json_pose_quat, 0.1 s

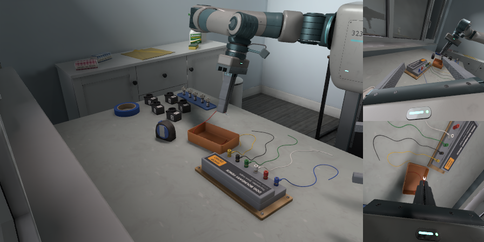R 578 -270 141, 30 -4 -95, 94 18 29, 3. L 620 143 173, 33 -94 -7, -86 -33 38, 128. Camera 1253 281 515, -60 -67 -43, -73 68 -4
{"right": {"position": [0.578, -0.270, 0.141], "rotation": [0.130, 0.635, 0.757, 0.080], "gripper": 0.003}, "left": {"position": [0.620, 0.143, 0.173], "rotation": [0.493, 0.668, -0.299, 0.470], "gripper": 0.128}}

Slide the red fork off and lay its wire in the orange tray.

{"right": {"position": [0.577, -0.285, 0.110], "rotation": [0.133, 0.607, 0.780, 0.077], "gripper": 0.000}}
